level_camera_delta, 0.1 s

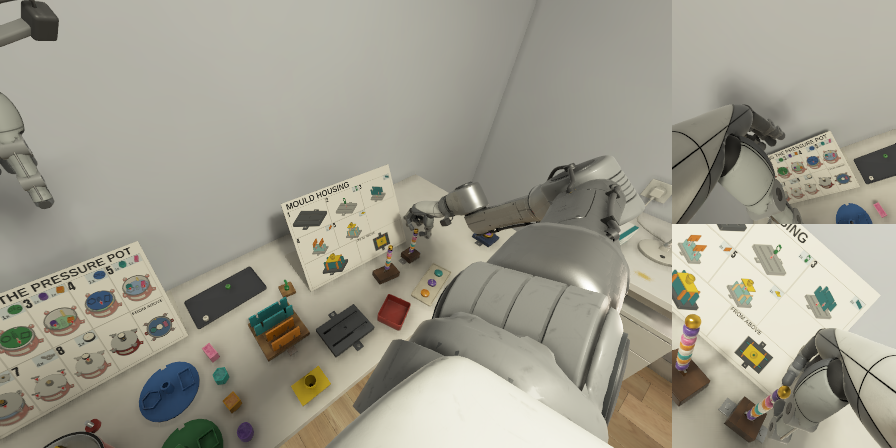R 270 679 728, -4 100 4, -68 -5 74, 10, tips 17 32 122, 18 69 124, 7 47 80, -11 44 71. L -375 198 313, 0 100 0, 78 0 -62, 104, tips 9 10 133, 25 -112 135, 6 -113 135, -11 -113 131. Base. Camera 803, 0 66 75, 100 0 0

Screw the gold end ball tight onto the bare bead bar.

R500500501500500500494t501504500i501495500m500500500r500500500 L500500501 B500500500
